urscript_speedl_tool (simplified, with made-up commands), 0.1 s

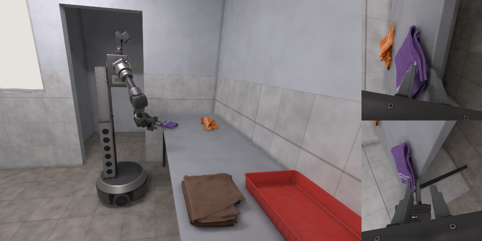R -216 583 1604, 41 46 79, -22 89 -41, 30. L -176 617 1756, 91 41 -2, -41 91 1, 23. Base. Camera 638, 1 30 95, 100 -4 0

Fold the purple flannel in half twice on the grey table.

right: speedl(in_tool([0.000, 0.000, 0.000, 0.00, 0.00, 0.00]), a=5)
right: rq_move(185)
left: speedl(in_tool([0.000, -0.002, 0.005, 0.00, 0.00, 0.00]), a=5)
left: rq_move(212)
set_base([0.000, 0.000, 0.00])
